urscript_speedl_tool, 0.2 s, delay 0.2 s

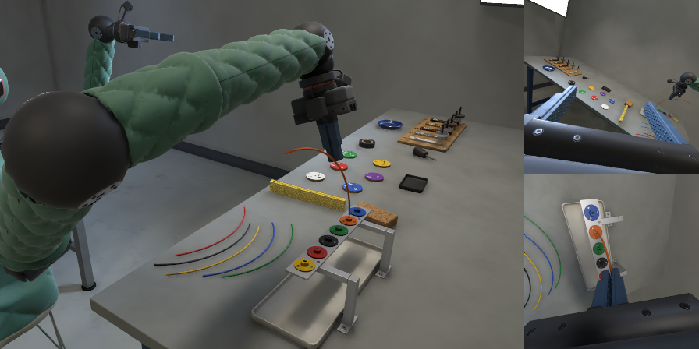R 146 290 749, 27 92 -28, 82 -37 -44, 3. L -314 153 1408, 98 7 -18, -16 -15 -97, 110. Camera 1408, 1 41 91, 100 -2 0

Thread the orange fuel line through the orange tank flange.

speedl(in_tool([0.006, -0.007, 0.019, 0.00, 0.00, 0.00]), a=5) # right
rq_move(255) # right
speedl(in_tool([0.000, 0.000, 0.000, 0.00, 0.00, 0.00]), a=5) # left
rq_move(0) # left
